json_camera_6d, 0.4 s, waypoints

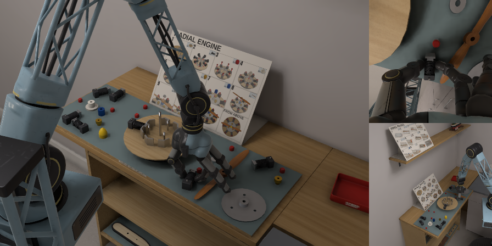R 20 157 1330, -1 81 59, 94 21 -27, 23, tips 0 -25 176, 30 120 161, 0 21 178, -30 119 162. Base. Camera 1844, 1 -81 -59
{"arm": {"position": [0.020, 0.157, 1.330], "rotation": [0.341, -0.549, 0.763, 0.940, 0.208, -0.270], "gripper": 0.023, "thumb": [0.000, -0.025, 0.176], "index": [0.030, 0.120, 0.161], "middle": [0.000, 0.021, 0.178], "ring": [-0.030, 0.119, 0.162]}, "base": [0.000, 0.000, 0.000]}

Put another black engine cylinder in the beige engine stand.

{"arm": {"position": [0.021, 0.143, 1.320], "rotation": [0.341, -0.549, 0.763, 0.940, 0.208, -0.270], "gripper": 0.006, "thumb": [0.000, -0.011, 0.171], "index": [0.030, 0.107, 0.169], "middle": [0.000, 0.001, 0.170], "ring": [-0.030, 0.107, 0.170]}, "base": [0.000, 0.000, 0.000]}
